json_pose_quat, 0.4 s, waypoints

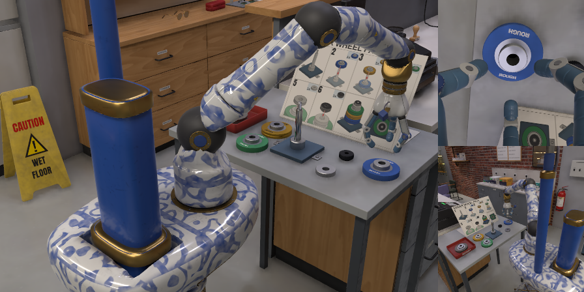R 533 -234 94, 0 0 -100, 31 95 0, 58, tips 0 -37 146, 32 19 146, -32 18 146. Base. Camera -687 -736 726, 66 60 -45, 67 -74 -2
{"arm": {"position": [0.533, -0.234, 0.094], "rotation": [0.000, 0.157, 0.988, 0.001], "gripper": 0.058, "thumb": [0.000, -0.037, 0.146], "index": [0.032, 0.019, 0.146], "middle": [-0.032, 0.018, 0.146]}, "base": [0.000, 0.000, 0.000]}

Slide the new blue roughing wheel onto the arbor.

{"arm": {"position": [0.532, -0.230, 0.043], "rotation": [0.000, 0.157, 0.988, -0.003], "gripper": 0.041, "thumb": [0.000, -0.033, 0.145], "index": [0.025, 0.015, 0.145], "middle": [-0.026, 0.015, 0.145]}}
